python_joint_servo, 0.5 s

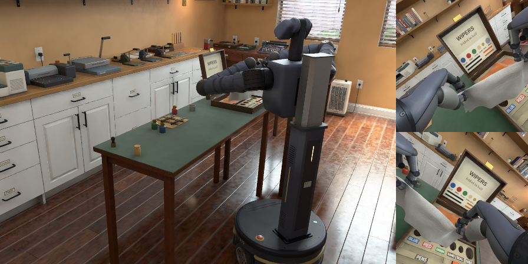R joints 115 43 -118 107 70 -31 51, 591 -90 974, 16 20 -97, 83 50 24, 0, tips 14 38 124, 23 47 125, 7 48 126, -10 42 56, -22 42 51. L joints 69 26 -65 125 26 -115 90, 515 74 975, 28 -5 -96, -91 -32 -25, 0, tips 17 -42 123, 22 -56 125, 8 -53 124, -10 -43 56, -22 -42 51. Torso joints 613. Base. Camera -1391 1187 1510, 85 -39 -37, -41 -91 3
right.servo_j([2.006, 0.750, -2.064, 1.870, 1.222, -0.533, 0.881])
right.gripper.move(0.000)
right.move_thumb(0.014, 0.038, 0.124)
right.move_index(0.023, 0.047, 0.125)
right.move_middle(0.007, 0.048, 0.126)
right.move_ring(-0.010, 0.042, 0.056)
right.move_little(-0.022, 0.042, 0.051)
left.servo_j([1.213, 0.451, -1.136, 2.181, 0.448, -2.012, 1.568])
left.gripper.move(0.000)
left.move_thumb(0.017, -0.042, 0.123)
left.move_index(0.022, -0.056, 0.125)
left.move_middle(0.008, -0.053, 0.124)
left.move_ring(-0.010, -0.043, 0.056)
left.move_little(-0.022, -0.042, 0.051)
torso.move(0.613)
base.move(0.000, 0.000, 0.000)

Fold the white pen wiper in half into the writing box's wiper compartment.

right.servo_j([2.004, 0.747, -2.062, 1.869, 1.218, -0.535, 0.887])
right.move_thumb(0.018, 0.066, 0.111)
right.move_index(0.019, 0.034, 0.118)
right.move_middle(0.004, 0.033, 0.116)
right.move_ring(-0.011, 0.043, 0.056)
right.move_little(-0.021, 0.041, 0.051)
left.servo_j([1.211, 0.455, -1.134, 2.186, 0.448, -2.011, 1.567])
left.gripper.move(0.001)
left.move_thumb(0.018, -0.065, 0.111)
left.move_index(0.021, -0.042, 0.120)
left.move_middle(0.005, -0.042, 0.118)
left.move_ring(-0.011, -0.043, 0.055)
base.move(0.000, 0.000, -0.020)
